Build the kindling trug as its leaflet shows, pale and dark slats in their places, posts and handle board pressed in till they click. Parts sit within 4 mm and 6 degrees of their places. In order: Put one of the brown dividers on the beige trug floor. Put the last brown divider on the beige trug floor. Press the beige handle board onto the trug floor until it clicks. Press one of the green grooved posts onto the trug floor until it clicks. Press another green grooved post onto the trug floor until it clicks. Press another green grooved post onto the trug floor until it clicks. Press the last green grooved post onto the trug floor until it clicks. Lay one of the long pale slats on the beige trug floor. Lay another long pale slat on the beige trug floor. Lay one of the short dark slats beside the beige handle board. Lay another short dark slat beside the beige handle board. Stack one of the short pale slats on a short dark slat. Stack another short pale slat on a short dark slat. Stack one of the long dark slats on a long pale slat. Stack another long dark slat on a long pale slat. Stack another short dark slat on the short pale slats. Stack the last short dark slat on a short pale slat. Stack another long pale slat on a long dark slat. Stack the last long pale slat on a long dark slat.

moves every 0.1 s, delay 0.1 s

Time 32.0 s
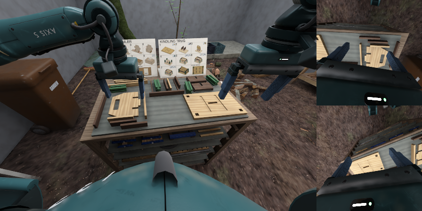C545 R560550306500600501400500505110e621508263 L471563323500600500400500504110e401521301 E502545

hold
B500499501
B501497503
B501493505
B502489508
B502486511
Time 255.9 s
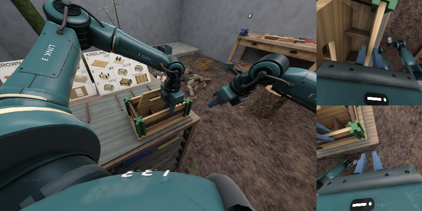C543 R560578335479590538588500547020e613543254 L515596341498600500547501412020e447510333 E529543

L500487500
L500474498e492492496
L499464493
L498459486
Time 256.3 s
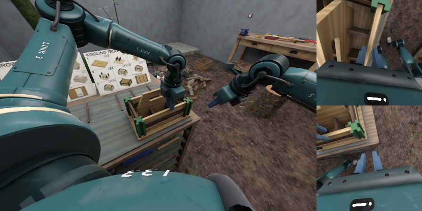C543 R560578335479590538588501547020e613543254 L515586339498600500547501412020e444507331 E529543

L497457480
L496457475499500500500
L496459473e489484488
L496462473e491486488
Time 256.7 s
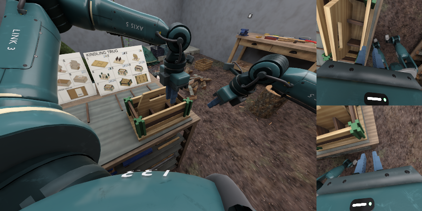C543 R560578335479590538588501547020e613543254 L513569331499600500547501412020e441500327 E529543

L496467476e493487488
L497473481e495489490
L498485489
hold
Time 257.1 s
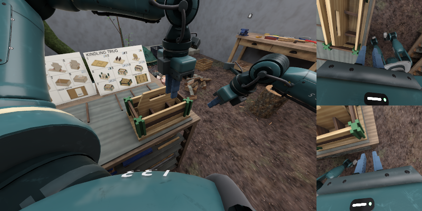C543 R560578335479590538588501547020e613543254 L512555321499600500547501412020e437494322 E529543

L500501500500500500500
hold
L500500500
hold
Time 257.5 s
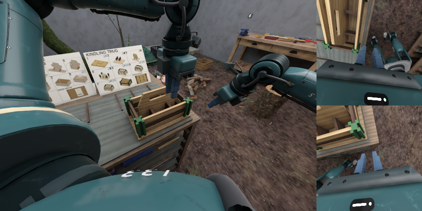C543 R560578335479590538588500547020e613543254 L512555321499600500547501412020e437493322 E529543

hold
hold
hold
hold
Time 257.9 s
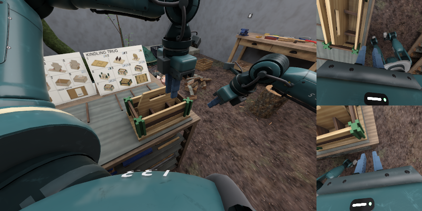C543 R560578335479590538588500547020e613543254 L512555321499600500547501412020e437493322 E529543

hold
hold
hold
hold
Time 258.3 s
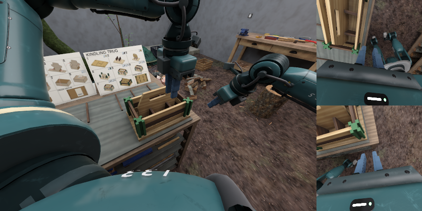C543 R560578335479590538588500547020e613543254 L512555321499600500547501412020e437493322 E529543

done
